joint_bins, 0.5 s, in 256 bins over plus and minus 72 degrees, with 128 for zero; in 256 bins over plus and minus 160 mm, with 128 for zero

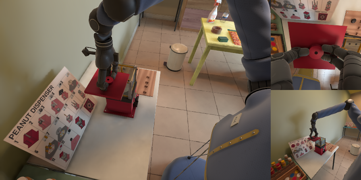R joints 142 8 -122 98 -60 47 -108, 704 77 318, 0 0 -100, 28 -96 0, 33, tips 0 -30 158, 15 25 160, -15 26 160. Torso joints 498. Base. Camera 402 451 788, 28 -61 -74, -89 -46 5

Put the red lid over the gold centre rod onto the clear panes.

134 141 119 133 124 129 113 31 128 128 128 128 128 128 128 128 128 128 128 128 128
